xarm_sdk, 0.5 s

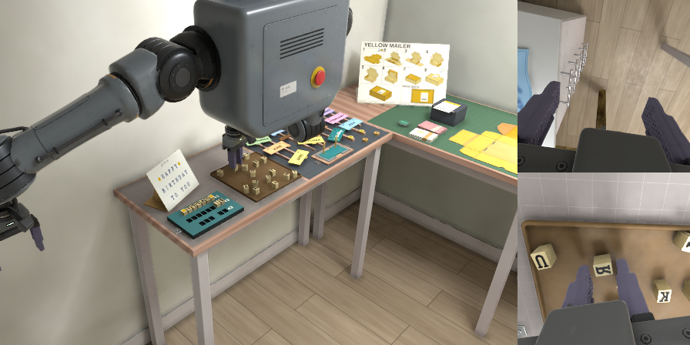R 467 -308 40, 0 0 -100, 21 -98 0, 29. L 337 526 185, 0 0 -100, 0 -100 0, 94. Base. Camera -710 743 977, 60 -60 -53, -71 -71 0
right.set_servo_cartesian([467.2, -307.7, 39.8, 179.9, 0.0, 12.2])
right.set_gripper_position(263)
left.set_servo_cartesian([337.5, 525.7, 185.1, 180.0, 0.0, 0.0])
left.set_gripper_position(850)
base.move(0.0, 0.0, 0.0)

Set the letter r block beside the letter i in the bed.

right.set_servo_cartesian([467.4, -307.4, 29.9, 179.8, -0.1, 12.2])
right.set_gripper_position(1)
left.set_servo_cartesian([337.5, 525.8, 185.2, 180.0, 0.0, 0.0])
base.move(-0.2, 0.0, 0.0)
